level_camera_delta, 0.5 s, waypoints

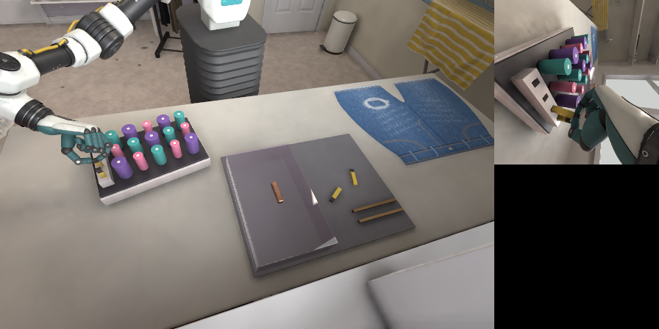R -345 500 336, 33 73 -59, 87 0 49, 2, tips 18 34 107, 18 56 108, 7 45 62, -10 43 56, -22 42 51. Base. Camera 621, 6 82 57, 100 -8 0

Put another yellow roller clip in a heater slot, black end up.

R491500514472500484499t501508497i501494496m500500500r500500500l500500500 B500500500
